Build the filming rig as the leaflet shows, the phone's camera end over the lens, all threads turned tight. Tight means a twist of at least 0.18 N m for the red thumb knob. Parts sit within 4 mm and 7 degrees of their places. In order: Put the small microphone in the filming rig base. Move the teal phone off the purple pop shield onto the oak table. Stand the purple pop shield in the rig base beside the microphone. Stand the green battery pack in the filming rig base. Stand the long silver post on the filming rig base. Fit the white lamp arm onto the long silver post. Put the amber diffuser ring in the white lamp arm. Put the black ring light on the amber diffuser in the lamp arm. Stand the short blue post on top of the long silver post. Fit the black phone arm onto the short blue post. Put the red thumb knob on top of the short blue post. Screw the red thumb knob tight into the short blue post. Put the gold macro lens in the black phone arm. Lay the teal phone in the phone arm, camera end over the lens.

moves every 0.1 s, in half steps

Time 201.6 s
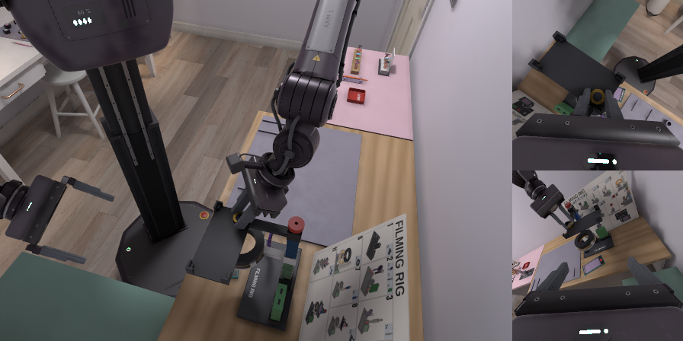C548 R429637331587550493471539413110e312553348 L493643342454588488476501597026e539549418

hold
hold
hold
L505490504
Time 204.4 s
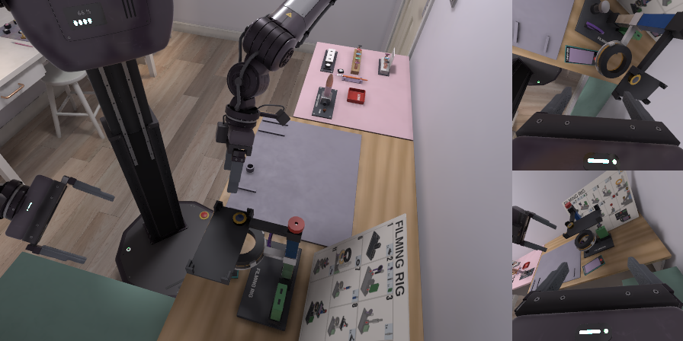C548 R429637331587550493471539413110e312553348 L488641366484590460522463410095e545558450

L490524524504422526500
L488526523503424528500
L488530523503424528500e496520509
L488532523501424529500e495518511
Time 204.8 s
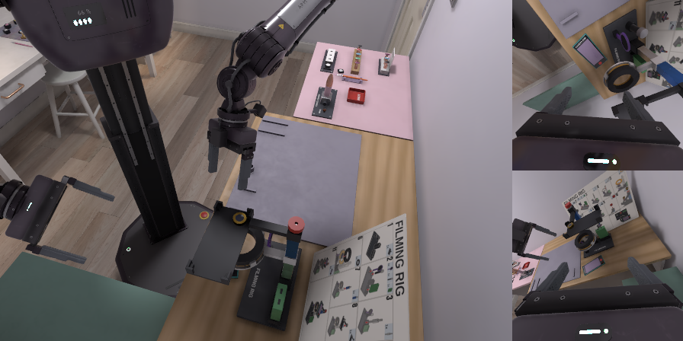C548 R429637331587550493471539413110e312553348 L485647371491589455575476438095e544563454

L489532521498426530500e494520515
L490546518498428530500
L491570511497434527500
L495592496498450521500
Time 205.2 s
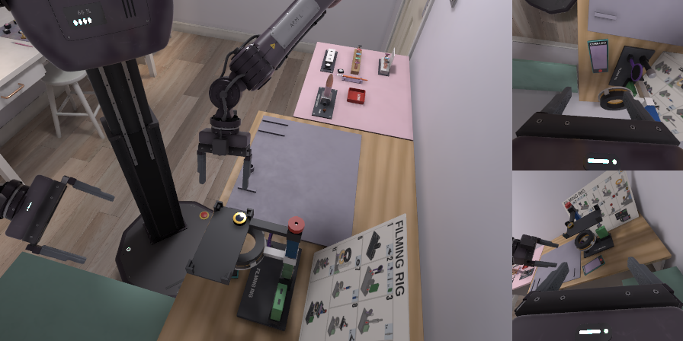C548 R429637331587550493471539413110e312553348 L483658374498587451599495487095e542570456

L502608479500476511500e485554459
L505614467499494502500e481554444
L503612462e475556441
L503596464e472552449
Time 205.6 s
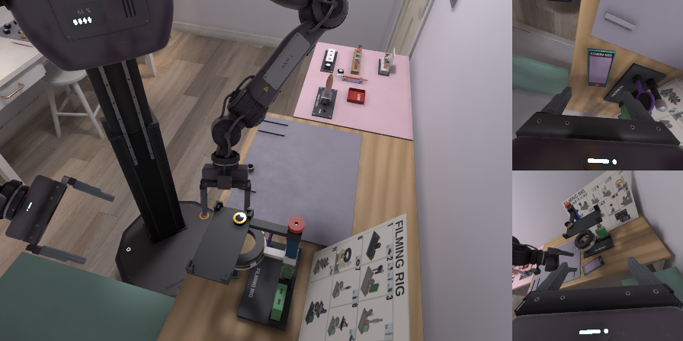C548 R429637331587550493471539413110e312553347 L484683367499587450600500499095e538583445

L502570470e476538459
L499542482
L499516493
hold
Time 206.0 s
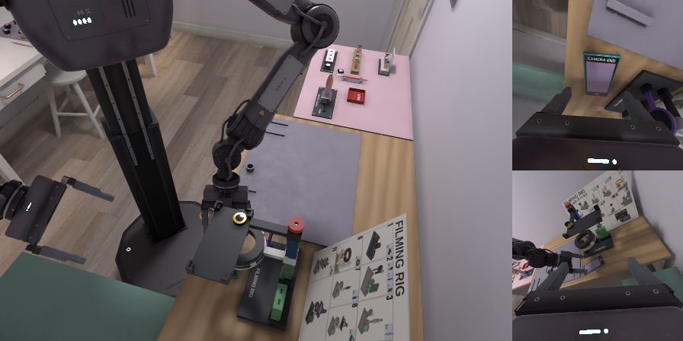C548 R429637331587550493471539413110e312553347 L484694362499587450600500498095e534588439

hold
L501512494
L502530486
L500540480
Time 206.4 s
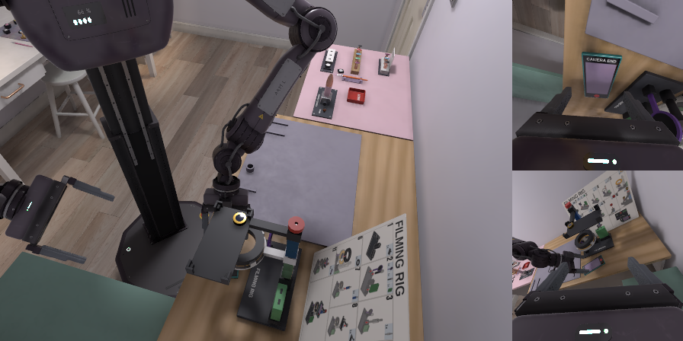C548 R429637331587550493471539413110e312553347 L484697361499587450600500498095e532590437

L501540477
L502536481
L501528487
L500520491
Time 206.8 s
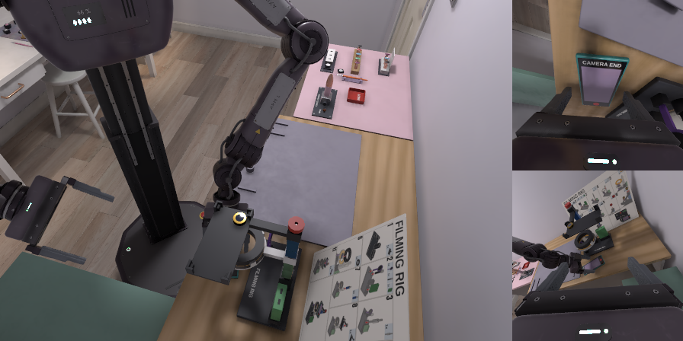C548 R429637331587550493471539413110e312553347 L484705356499587450600500498095e528595433

L498512495
L500506500
hold
hold
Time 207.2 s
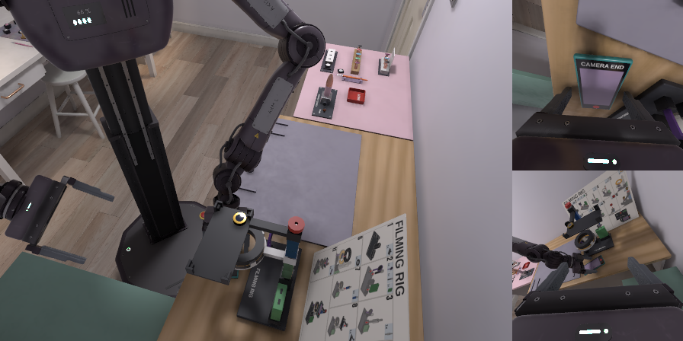C548 R429637331587550493471539413110e312553347 L484707355499587450600500498095e527596432

L501498503500502500462
hold
hold
L499500502
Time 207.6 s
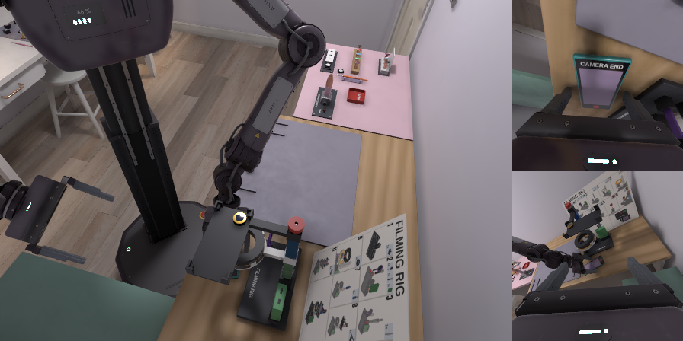C548 R429637331587550493471539413110e312553347 L484707355499587450600500497095e527596432

hold
hold
hold
hold
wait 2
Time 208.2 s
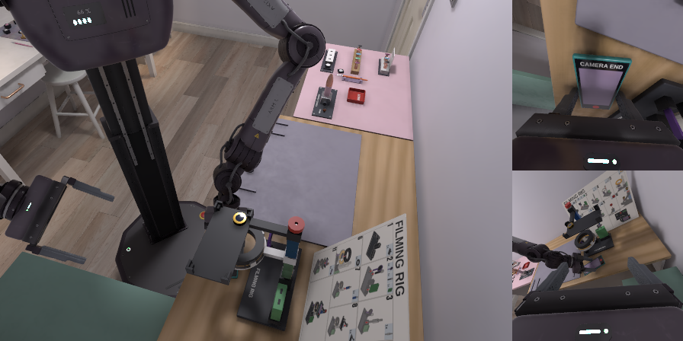C548 R429637331587550493471539413110e312553347 L484707355499587450600500497070e527596432

L501480503e510488498
L497460507e520478504
L482454527
L466456553
